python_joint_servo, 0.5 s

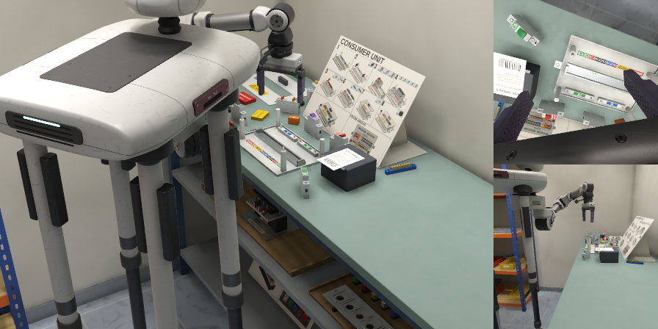R joints -53 112 59 125 54 100 99, 542 -99 253, 0 0 -100, 0 100 0, 110. Torso joints 613. Base. Camera -1104 -892 1077, 76 42 -50, 47 -88 -3
arm.servo_j([-0.927, 1.954, 1.037, 2.184, 0.944, 1.742, 1.722])
arm.gripper.move(0.110)
torso.move(0.613)
base.move(0.000, 0.000, 0.000)

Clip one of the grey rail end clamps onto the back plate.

arm.servo_j([-0.926, 1.955, 1.037, 2.184, 0.944, 1.741, 1.721])
base.move(0.067, 0.070, -0.009)
